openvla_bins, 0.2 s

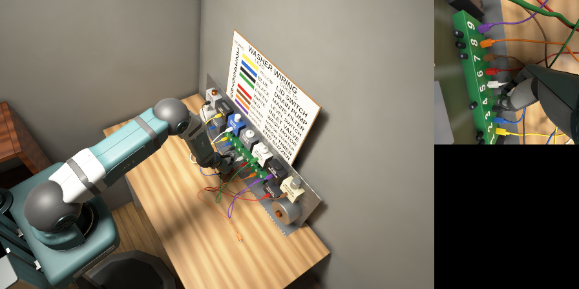R 67 54 1295, 42 -47 77, 8 87 48, 0, tips 15 35 124, 16 55 126, 7 45 63. Base. Camera 1134, 7 -59 -80

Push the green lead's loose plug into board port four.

130 128 128 126 127 132 1 128 128 128 128 128 128 128 128 128 128 128 128
